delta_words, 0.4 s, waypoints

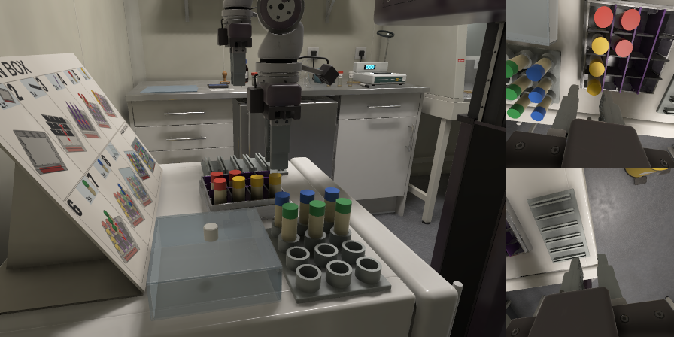R -35 74 822, 0 100 0, -20 0 98, 22. L 39 173 524, 0 100 0, -16 0 99, 31. Base. Camera 276, 0 34 94, 100 0 0

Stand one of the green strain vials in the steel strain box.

R right 0 tipaway 0 L right 5 up 2 near 51 cw 36 B500500500
